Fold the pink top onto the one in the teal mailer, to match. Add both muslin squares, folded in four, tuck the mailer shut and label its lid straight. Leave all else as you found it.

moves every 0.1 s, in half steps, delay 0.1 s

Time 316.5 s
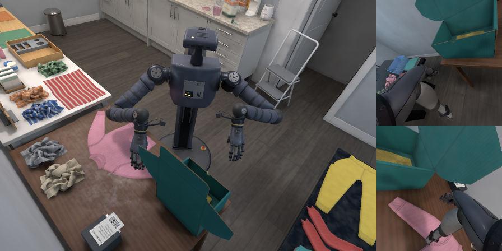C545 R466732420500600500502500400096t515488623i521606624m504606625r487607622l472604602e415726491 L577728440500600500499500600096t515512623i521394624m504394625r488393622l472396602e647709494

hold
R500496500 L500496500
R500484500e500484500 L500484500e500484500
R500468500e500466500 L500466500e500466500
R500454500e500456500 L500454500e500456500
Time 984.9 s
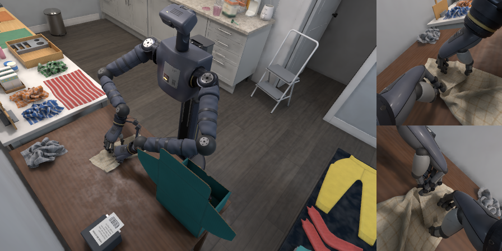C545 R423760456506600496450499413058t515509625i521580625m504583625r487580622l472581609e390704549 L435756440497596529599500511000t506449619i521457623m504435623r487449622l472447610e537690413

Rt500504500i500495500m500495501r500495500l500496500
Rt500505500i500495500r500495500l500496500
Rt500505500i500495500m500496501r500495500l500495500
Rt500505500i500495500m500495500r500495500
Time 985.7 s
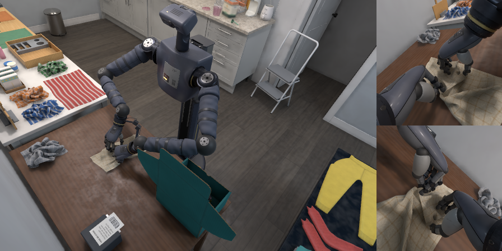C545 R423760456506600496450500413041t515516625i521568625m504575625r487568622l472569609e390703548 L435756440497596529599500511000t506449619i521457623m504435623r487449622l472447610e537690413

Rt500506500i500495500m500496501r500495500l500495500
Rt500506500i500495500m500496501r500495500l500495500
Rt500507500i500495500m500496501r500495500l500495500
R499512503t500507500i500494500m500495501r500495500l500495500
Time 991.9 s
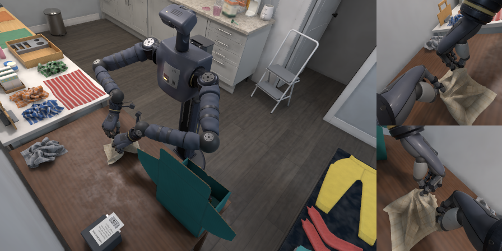C545 R424738457514599494462500407000t514539623i521549625m503547623r487546622l472549609e384693552 L437737441497597523599500515000t506449619i521457623m504435624r487448622l472446610e539681410

Lt509532506i501467504m500484502r500472501l499474502
Lt509544506i501462503m500481501r500470500l500473500
L502500499t510546503i499466500m500485500l503483498
Lt503522500i499482498m500493500r500490499l502489498
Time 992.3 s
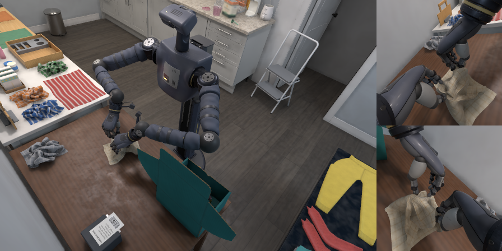C545 R424738457514599494462500407000t514539623i521549625m503547623r487546622l472549609e384693552 L437737441497597523599500515053t515488625i521422626m504417625r487418622l471418611e539681410

L502498499t500505499i500492499r500496499
L502498499498500501500i500498500l501497499
Lt499497500
Ll500498499
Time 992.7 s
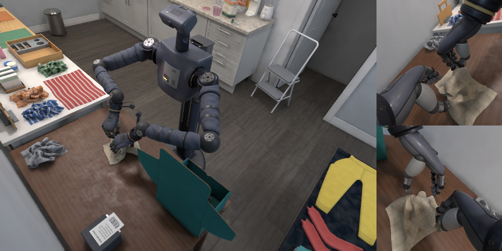C545 R424738457514599494462500407000t514539623i521549625m503547623r487546622l472549609e384693552 L437737441496598522599500515063t515493624i521414625m504414625r487414621l473414610e540681410

Ll499497499
L502500499l499496499
Ll499497499
L502498499l499497499
Ll499497499
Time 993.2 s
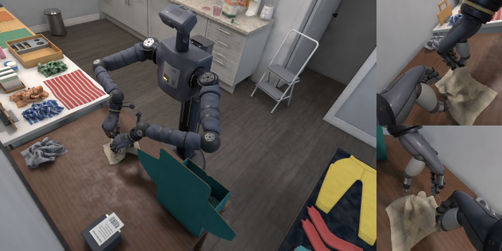C545 R424738457514599494462500407000t514539623i521549625m503547623r487546622l472549609e384693552 L437737441496598522599500515062t515492624i521415625m504414625r487414621l473413610e540681410

L504496498l500497499
L511490495499498498500
L518482491497498499500l500497499
L521478489496498500500l499497499
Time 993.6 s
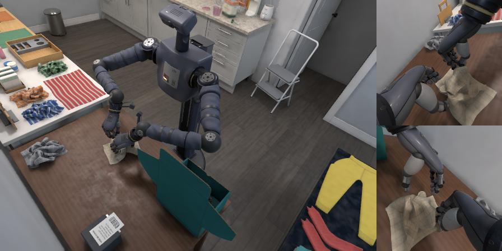C545 R424738457514599494462500407000t514539623i521549625m503547623r487546622l472549609e384693552 L439735440497598521599500516062t515492624i521415625m504414625r487414621l473413610e542680410

L523478488496496500500
L522478487
L521480487497498499500
L512488494
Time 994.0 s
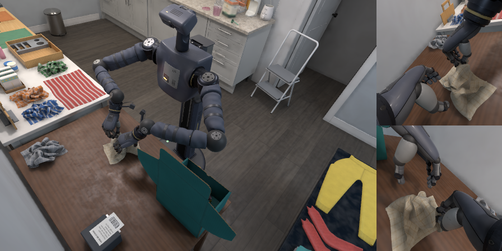C545 R424738457514599494462500407000t514539623i521549625m503547623r487546622l472549609e384693552 L444731437496598519598500518062t515492624i521415625m504414625r487414621l473412610e548677410

hold
L500500500
hold
R500494500 L504498498
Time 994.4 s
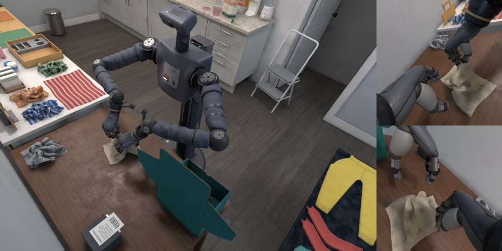C545 R424738457514599494462500407000t514539623i521549625m503547623r487546622l472549609e384693552 L445730436496598518598500518062t515492624i521415625m504414625r487414621l473413610e548677410

R501466497502504504500 L521490496496506502500
R504434494503508505500 L539480494494510505500
R504420491503508505500 L552476492494514505500
R504418491503508505500e496454466 L554476491493514504500
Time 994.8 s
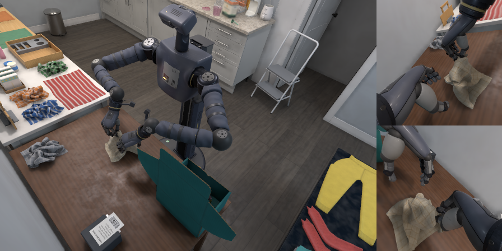C545 R424731456512599495459500409000t514539623i521549625m503547623r487546622l472549609e384690550 L449728435495599516599502515062t515492624i521415625m504414625r487414621l473413610e553675410

R503418492503510505500e496450466 L550476493491514505500
R503418492503510505500 L548476494492514506500
R503420492503508505500 L547478492494514505500
R504420489503508505500 L549478491493514504500
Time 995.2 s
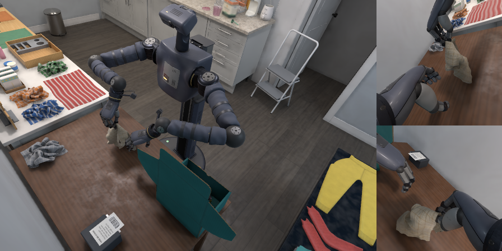C545 R425711454508600496453500412000t514539623i521549625m503547623r487546622l472549609e383677540 L461722433492599510600508502062t515492624i521415625m504414625r487414621l473413610e569670414

R507422487502508504500 L541482493494512505500
R509424487502506504500 L530486496497510508500
R510424484502506504500e511446465 L525488496498510510500
R510424484504506503500 L525488496498510510500
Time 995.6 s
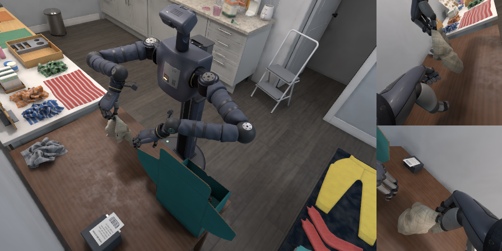C545 R426694452504600497448500415000t514539623i521549625m503547623r487546622l472549609e386667532 L469718432488599507599513493062t515492624i521415625m504414625r487414621l473413610e579668419

R512424483504508503500 L526490498497508508500
R512424483502508504500 L526490498497508508500
R512424483502506504500 L526490498498508510500
R510424484502506504500e522434478 L528490497498508510500
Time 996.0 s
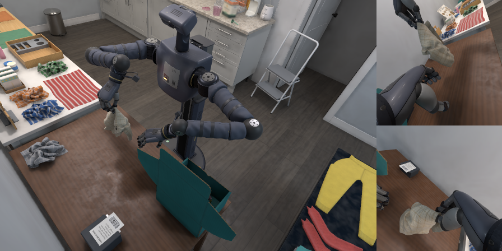C545 R428678448502600499443500418000t514539623i521549625m503547623r487546622l472549609e390656524 L475716431481598506597519486062t515492624i521415625m504414625r487414621l473413610e587666423

R510424484502506504500e524420486 L525488496498508510500
R511428486501506502500e525422492 L523488497497508508500
R507456492e516454496 L515494499498506505500
hold
